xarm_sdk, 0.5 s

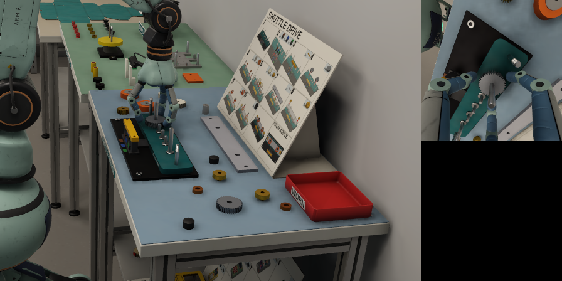R 299 31 44, -1 0 -100, 100 0 -1, 59, tips 0 -38 146, 32 19 146, -33 19 146. Base. Camera -41 -1401 639, 29 87 -40, 95 -29 8
arm.set_servo_cartesian([298.5, 30.7, 43.8, -179.2, 0.2, 90.0])
arm.set_gripper_position(355)
arm.move_thumb(0.0, -37.8, 146.3)
arm.move_index(32.3, 19.1, 146.5)
arm.move_middle(-32.5, 19.2, 146.3)
base.move(0.0, 0.0, 0.0)

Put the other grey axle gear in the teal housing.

arm.set_servo_cartesian([307.4, -13.4, 114.6, -179.0, 0.2, 91.8])
arm.set_gripper_position(356)
arm.move_thumb(0.0, -38.2, 146.2)
arm.move_index(32.3, 18.9, 146.4)
arm.move_middle(-32.3, 19.4, 146.2)
base.move(-0.1, 0.0, 0.0)
